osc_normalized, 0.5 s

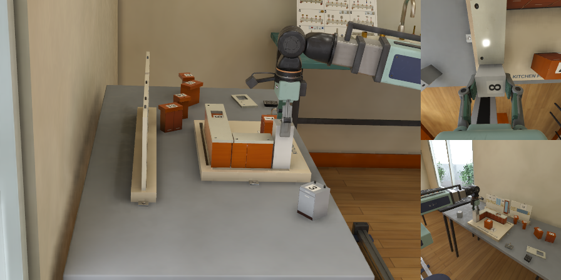R 571 -90 106, 0 0 -100, 1 -100 0, 49. Camera 896 1551 717, -8 -93 -37, -100 6 5

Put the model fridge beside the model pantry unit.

[0.000, -0.001, -0.002, 0.000, 0.000, 0.000, -0.35]
